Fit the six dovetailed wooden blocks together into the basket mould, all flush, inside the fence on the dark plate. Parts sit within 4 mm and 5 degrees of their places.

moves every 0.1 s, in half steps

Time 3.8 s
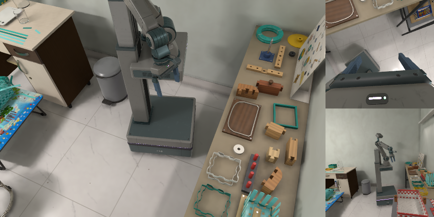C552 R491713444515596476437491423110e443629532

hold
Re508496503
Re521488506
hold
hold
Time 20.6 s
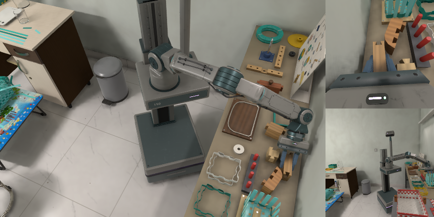C552 R612769373477571433405500533031e548689429

R500452500
R498434500e484466498
R495436505
R486442514
R476448533498498500500
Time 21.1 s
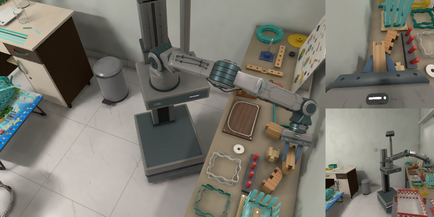C552 R610755375477571433405500532031e544680429

R467458560
R464468585500502500500
R466480603
R465486611500506502500
R465494615500506500500
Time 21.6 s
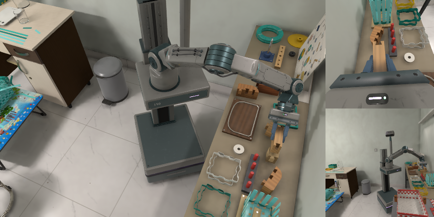C552 R601748398476570433406500534031e539665434

R465498615502506500500
R463504613502506500500e501474524
R463504609502506500500e503480522
R466506601502506500500
R468506590
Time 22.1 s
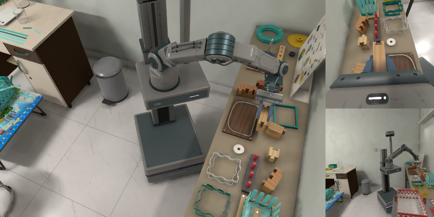C552 R593749423474571434407501537031e539657441

R473502578502504502500
R477498563502504500500
R483504546500504500500
R488514532
R494518519
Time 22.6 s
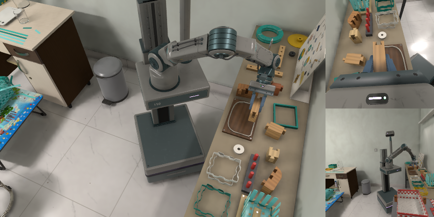C552 R588751438472571435408500540031e541655445

R499518506502502500500
hold
hold
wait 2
R500500500
hold
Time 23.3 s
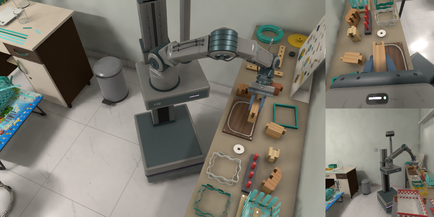C552 R588753438471571436409500541031e542657445

hold
hold
R498512500
R496528500e511520491
R496542500e517530488
R496546500500498502500
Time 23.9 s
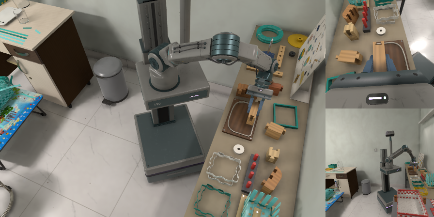C552 R587759438471571436409500541031e544660444

R498542500
R498536500
R500526500
R500520500
R500510500
